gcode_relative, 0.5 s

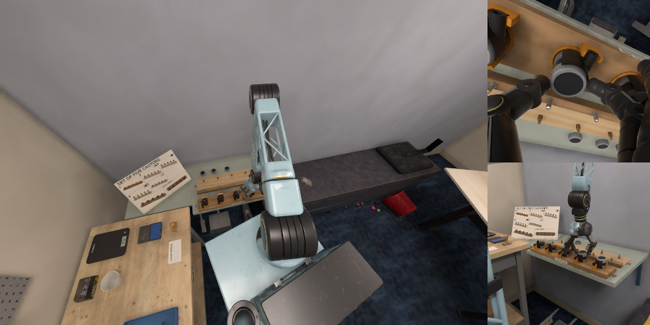R 498 -159 949, 19 2 -98, -11 99 0, 48, tips 0 -37 176, 30 95 176, 0 34 178, -30 97 176. Base. Camera 6 168 2048, 54 -28 -79, -47 -89 0

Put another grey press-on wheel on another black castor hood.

G91 G1 X0.2 Y0.0 Z0.9 A0.0 B0.0 C0.0 S59.5
M100 (thumb) 0.0 -6.0 0.0
M100 (index) 0.0 19.1 -10.9
M100 (middle) 0.0 7.1 0.1
M100 (ring) 0.0 18.1 -11.0
